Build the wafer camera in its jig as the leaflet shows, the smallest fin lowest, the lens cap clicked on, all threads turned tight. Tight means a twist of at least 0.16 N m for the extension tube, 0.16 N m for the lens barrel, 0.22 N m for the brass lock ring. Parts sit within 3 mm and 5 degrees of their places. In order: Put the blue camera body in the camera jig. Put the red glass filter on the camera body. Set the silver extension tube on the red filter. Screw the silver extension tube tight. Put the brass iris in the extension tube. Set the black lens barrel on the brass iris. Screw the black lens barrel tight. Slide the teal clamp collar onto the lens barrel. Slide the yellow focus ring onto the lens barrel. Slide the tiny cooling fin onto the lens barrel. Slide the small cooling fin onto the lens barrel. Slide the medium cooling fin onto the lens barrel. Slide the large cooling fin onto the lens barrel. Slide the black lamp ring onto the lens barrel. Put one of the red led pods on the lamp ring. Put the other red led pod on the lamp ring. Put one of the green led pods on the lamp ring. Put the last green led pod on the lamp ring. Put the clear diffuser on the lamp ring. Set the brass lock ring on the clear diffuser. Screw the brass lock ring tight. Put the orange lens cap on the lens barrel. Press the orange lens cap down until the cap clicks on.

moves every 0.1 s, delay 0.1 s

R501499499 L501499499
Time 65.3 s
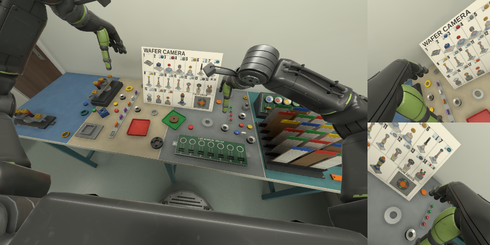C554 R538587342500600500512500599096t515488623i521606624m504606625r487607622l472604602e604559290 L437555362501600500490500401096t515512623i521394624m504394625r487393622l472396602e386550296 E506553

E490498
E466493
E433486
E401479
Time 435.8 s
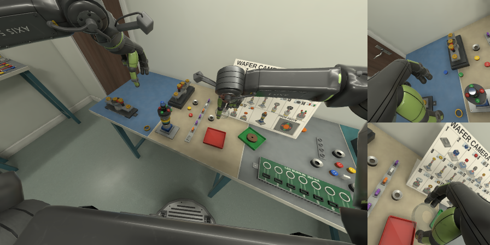C551 R539595343500600500559500581053t515513625i524580625m506581625r490543556l478542551e598538294 L459560350500600500490500401063t515493625i524415626m506414626r490459566l478461560e393519287 E506550

B507546500
B506539500
B504531501
B503521500
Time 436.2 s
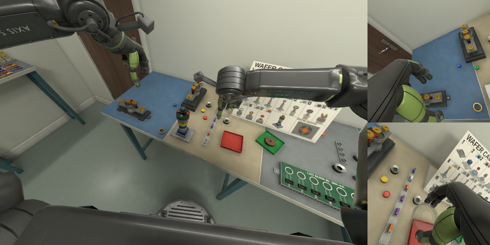C551 R540595342500600500559500581053t515513625i524580625m506581625r490543556l478542551e597538294 L460560350501600500490500401063t515493625i524415626m506414626r490459566l478461560e391518287 E506550

B502511500
hold
hold
hold
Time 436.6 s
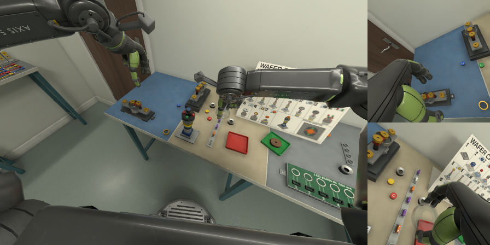C551 R540595342500600500559500581053t515513625i524580625m506581625r490543556l478542551e596538294 L460560350500600500490500401063t515493625i524415626m506414626r490459566l478461560e390518288 E506550

hold
hold
hold
hold
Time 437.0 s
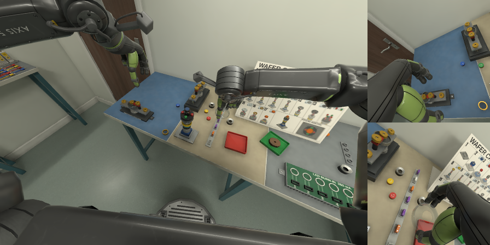C551 R539595343500600500559500581053t515513625i524580625m506581625r490543556l478542551e595538294 L459560350500600500490500401063t515493625i524415626m506414626r490459566l478461560e390519288 E506550

hold
hold
R498491498 L493499499
R491484497500498500500 L484499501
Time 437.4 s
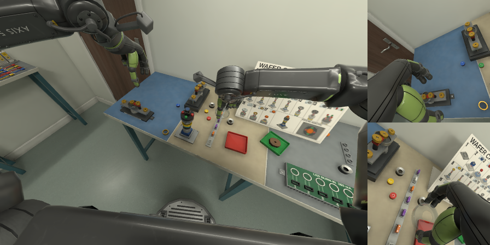C551 R539594342500600500559500581053t515513625i524580625m506581625r490543556l478542551e594537294 L458560350500600500490500401063t515493625i524415626m506414626r490459566l478461560e388519287 E506550

R474482495500495500500 L474499502
R458484492501493499500 L470499502
R448487490501492499500 L473499501
R446490490501492500500 L481499501
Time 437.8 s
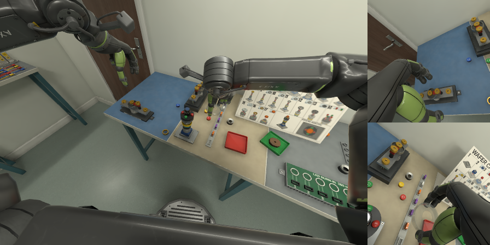C551 R523587340501600501550499586053t515513625i524580625m506581625r490543556l478542551e584533300 L447560352501600500490500401063t515493625i524415626m506414626r490459566l478461560e383524282 E506550

R456492492501493500500 L491499500
R469494493500494500500
R484496496
hold
